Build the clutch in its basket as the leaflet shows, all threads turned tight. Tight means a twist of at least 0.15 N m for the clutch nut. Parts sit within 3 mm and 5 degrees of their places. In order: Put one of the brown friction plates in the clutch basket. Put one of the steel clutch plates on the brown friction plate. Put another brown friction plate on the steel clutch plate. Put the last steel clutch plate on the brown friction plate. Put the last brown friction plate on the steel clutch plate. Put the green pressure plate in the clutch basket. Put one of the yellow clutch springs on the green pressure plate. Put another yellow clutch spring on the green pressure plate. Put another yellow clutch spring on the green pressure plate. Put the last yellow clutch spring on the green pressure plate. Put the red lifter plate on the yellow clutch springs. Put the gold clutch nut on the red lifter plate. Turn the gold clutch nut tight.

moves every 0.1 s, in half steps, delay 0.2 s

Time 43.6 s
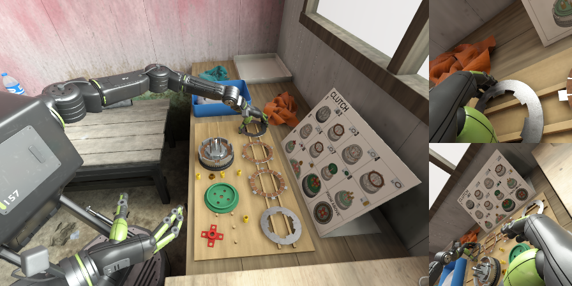C543 R462598308512511599596523485096t515488623i521606624m504606625r487607622l472604602e384642239 L538663443501600500405501468096t515518619i521387620m504388622r488392621l468388597e440594442

L499474498
L497480497l499496497
L496490498m500503501
Ll499499499
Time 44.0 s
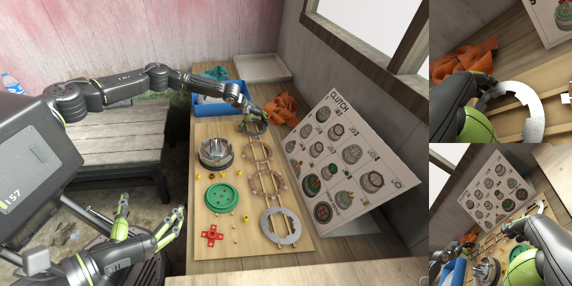C543 R462598308512511599596523485096t515488623i521606624m504606625r487607622l472604602e384642239 L538660443501600500405501468096t516518619i521387620m504388622r488392621l466384593e440593442

Ll499499499
L497494497
L497482497
L493468495500502500500
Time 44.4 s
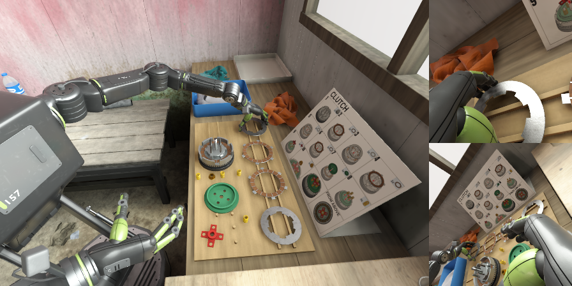C543 R462598309512512599596523485096t515488623i521606624m504606625r487607622l472604602e384642239 L538660443501600500405501468096t516518619i521387620m504387622r488392621l466383593e440593442

L483458485500506500500
L471452474497512500500
L457452460497516500500
L447452450497518500500
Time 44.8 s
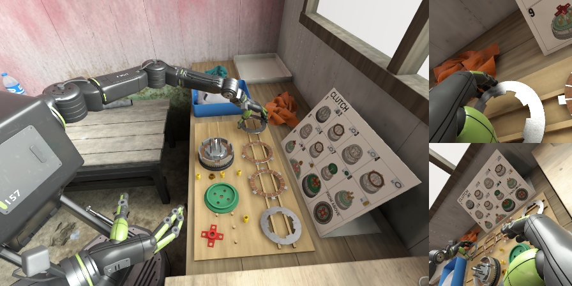C543 R462598308512511599596523485096t515488623i521606624m504606625r487607622l472604602e384642239 L534652440501600499404500473096t516518619i521387620m504387622r488392621l466383593e436590446

L442454444497520500500
L439454441497520500500
L439454441496520501500
L441454443496520501500
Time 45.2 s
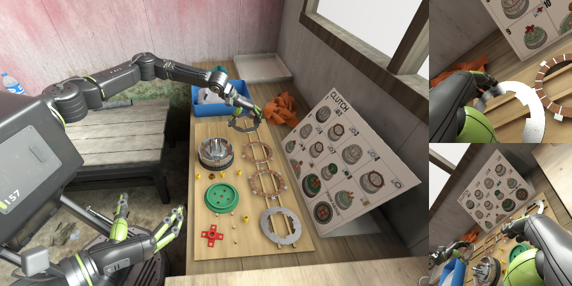C543 R462598308512511599596523485096t515488623i521606624m504606625r487607622l472604602e384642239 L522643429501600497401501487096t516518619i521387620m504387622r488392621l466383593e426586454

L439452441496520501500
L438456440496522501500
L435474439496522501500
L434492438497520500500
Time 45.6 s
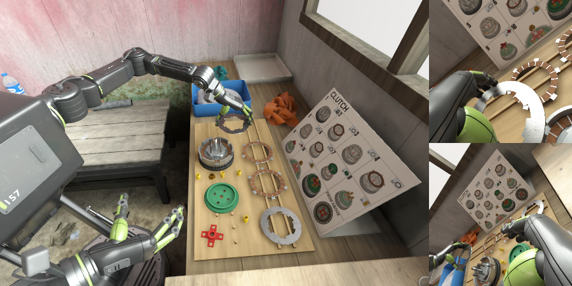C543 R462598308512511599596523485096t515488623i521606624m504606625r487607622l472604602e384642239 L509633416501600495400501503096t516518619i521387620m504387622r488392621l466383593e418584458

L441500443497518500500
L450504451497516500500
L464510465498512501500
L477514478498508501500
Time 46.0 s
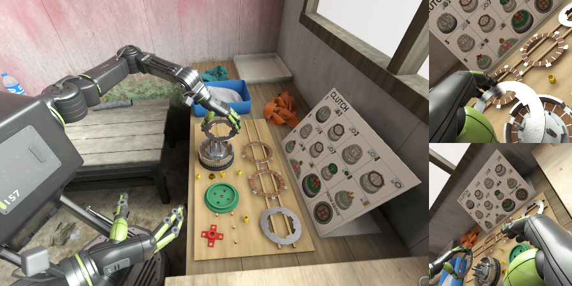C543 R462598308512511599596523485096t515488623i521606624m504606625r487607622l472604602e384642239 L496633404501600493401502517096t516518619i521387620m504387622r488392621l466383593e412583460

L488508489
L495500497498502501500
hold
hold
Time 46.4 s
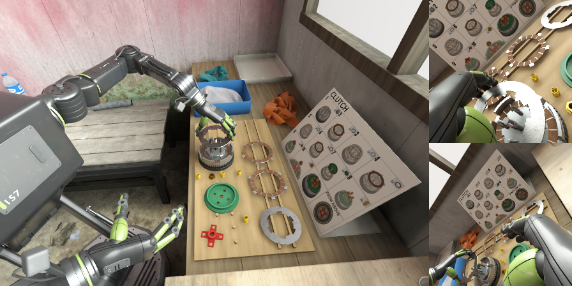C543 R462598309512511599596523485096t515488623i521606624m504606625r487607622l472604602e384642239 L493635401499600492402501521096t516518619i521387620m504387622r488392621l466383593e412583460

L498510501497500500500
L498524501
L497532500497500500500
L499534498
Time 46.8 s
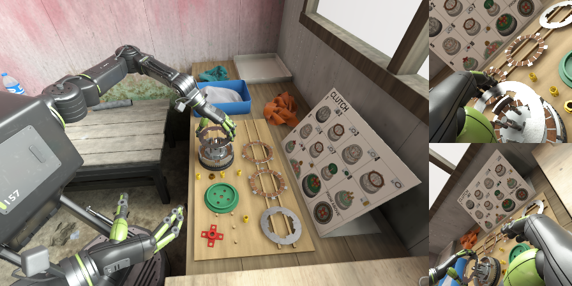C543 R462598308512511599596523485096t515488623i521606624m504606625r487607622l472604602e384642239 L494638401499600490402501521096t516518619i521387620m504387622r488392621l466383593e412583460

L499534498
L497526497
L496520498
L497514500
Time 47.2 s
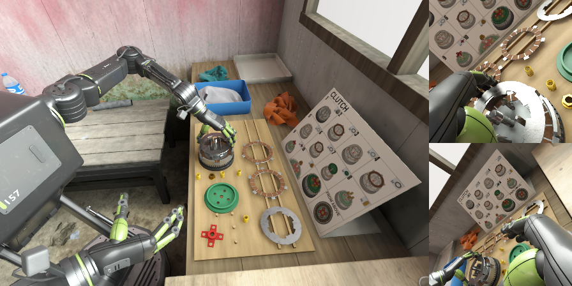C543 R462598309512511599596523485096t515488623i521606624m504606625r487607622l472604602e384642239 L494646401499599489402501521096t516518619i521387620m504387622r488392621l466383593e413583460

L497506500
hold
hold
Lt499497501i500504502m500502501l500499499
